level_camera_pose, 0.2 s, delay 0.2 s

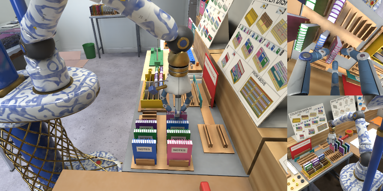R 90 398 496, 0 100 1, 9 -1 100, 37, tips 0 -26 147, 23 13 147, -23 13 147. Base. Camera 507, -3 55 83, 100 6 0
R523600374500600501509499600037t500500500i500500500m500500500 B500500500

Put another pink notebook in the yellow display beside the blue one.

R523602374500600500509500600037t500499500i499500500
